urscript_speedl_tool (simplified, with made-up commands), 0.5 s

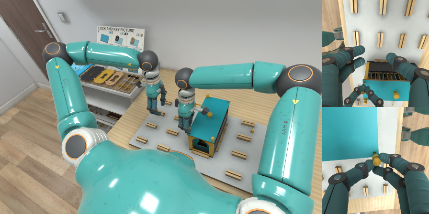R 12 614 478, -4 100 -7, -48 -8 -88, 0, tips 0 -9 145, 12 13 147, -12 2 144. L -99 574 567, 1 100 0, 47 0 88, 36, tips 0 28 145, 12 -26 146, -12 -26 147. Base. Camera 798, -11 71 70, 99 16 0

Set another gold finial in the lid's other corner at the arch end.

right: speedl(in_tool([0.001, -0.005, 0.032, -0.02, -0.04, 0.00]), a=5)
right: rq_move(255)
right: set_thumb([0.000, 0.000, 0.000])
right: set_index([0.000, 0.000, 0.000])
right: set_middle([0.000, 0.000, 0.000])
left: speedl(in_tool([0.000, 0.000, 0.000, 0.00, 0.00, 0.00]), a=5)
left: rq_move(181)
left: set_thumb([0.000, 0.000, 0.000])
left: set_index([0.000, 0.000, 0.000])
left: set_middle([0.000, 0.000, 0.000])
set_base([0.000, 0.000, 0.000])
